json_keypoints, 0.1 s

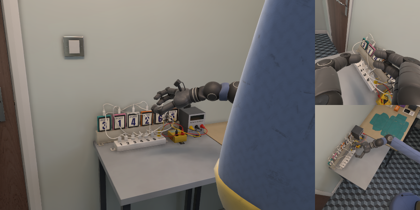R 846 -427 239, 87 35 -35, 46 -84 29, 31, tips 0 -28 158, 15 25 160, -15 26 160. Base. Camera 48 349 602, 67 -67 -31, -70 -72 4
{"arm": {"points": [742.2, -469.3, 281.4, 834.4, -405.8, 231.6, 857.7, -448.3, 246.2], "thumb": [0.0, -27.6, 158.3], "index": [15.2, 25.4, 160.5], "middle": [-15.2, 25.6, 160.1]}, "base": [0.0, 0.0, 0.000]}

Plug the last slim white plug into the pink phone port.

{"arm": {"points": [727.4, -471.6, 283.5, 819.4, -407.4, 234.2, 842.8, -449.6, 248.6], "thumb": [0.0, -27.6, 158.4], "index": [15.2, 25.6, 160.4], "middle": [-15.2, 25.2, 159.9]}, "base": [-0.1, 0.0, 0.000]}
